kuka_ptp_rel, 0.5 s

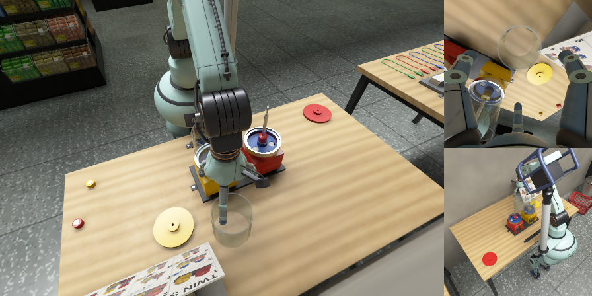R joints 8 31 87 1 56 81, 537 -79 237, -1 0 -100, 0 -100 0, 142, tips 0 -80 146, 69 40 146, -70 40 146. Torso joints 291. Base. Camera 793 -185 718, -61 24 -76, 39 92 -3

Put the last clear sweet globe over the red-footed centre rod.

PTP_REL {A1 -0.95, A2 7.86, A3 -1.63, A4 -0.02, A5 -6.23, A6 0.82}
